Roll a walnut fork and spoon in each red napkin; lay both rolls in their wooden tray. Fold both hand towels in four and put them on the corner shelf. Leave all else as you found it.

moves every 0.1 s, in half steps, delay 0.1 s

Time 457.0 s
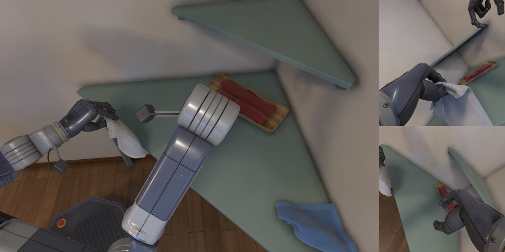C554 R498617329500600505505495600042t515518624i524575626m507576625r490540566l478539559e465616253 L433637354549571551451571449002t514466626i524450626m504450625r490457556l478458551e333669325

hold
hold
hold
hold
hold
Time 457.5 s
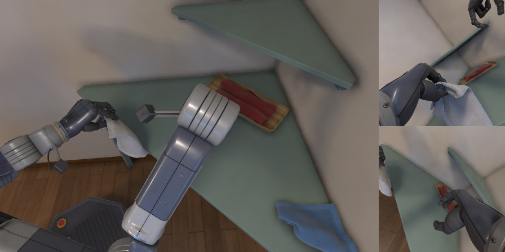C554 R498617329500600505505495600042t515518624i524575626m507576625r490540566l478539559e465616253 L433637354549571551451571449002t514466626i524450626m504450625r490457556l478458551e333669325

hold
L496518497
L495538495
L494542497
L496536499e496512540
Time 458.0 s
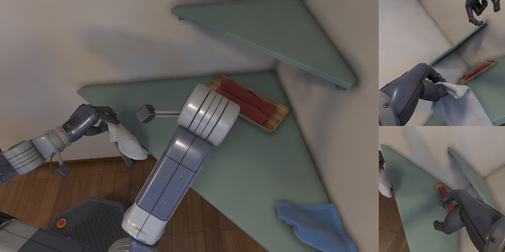C554 R498617329500600505505495600042t515518624i524575626m507576625r490540566l478539559e465616253 L433643354550570551451571449002t514466626i524450626m504450625r490457556l478458551e332671330

L496528497500500502500e499508530
L498520500
L501510504
L504504511
